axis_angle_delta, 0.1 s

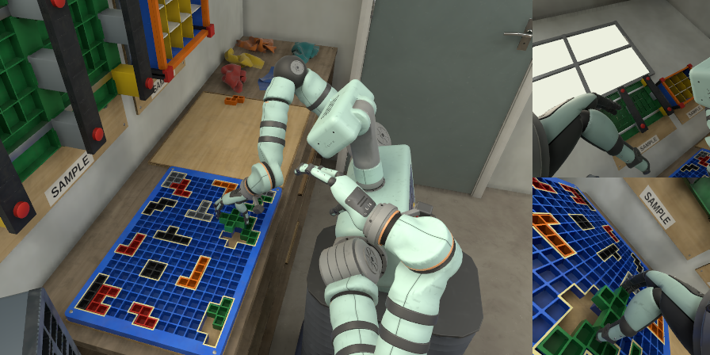R 455 15 77, 0 0 -100, 100 0 0, 71, tips 13 -2 104, 17 82 105, 3 82 105. L 196 269 474, 66 -49 -58, -63 7 -77, 81, tips 13 10 103, 18 -89 104, 3 -90 105. Base. Camera 146 805 954, 20 -73 -65, -96 -27 2

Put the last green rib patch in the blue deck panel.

right position: 0.1 -0.1 0.0; rotation: 0.95 0.32 0.06 0.1; gripper: 5.6; thumb: 0.0 1.8 0.1; index: 0.0 -1.2 0.1; middle: 0.0 -0.6 0.0
left position: 0.1 -0.2 0.0; rotation: 0.98 0.18 -0.02 0.1
base: -0.7 2.9 -0.2
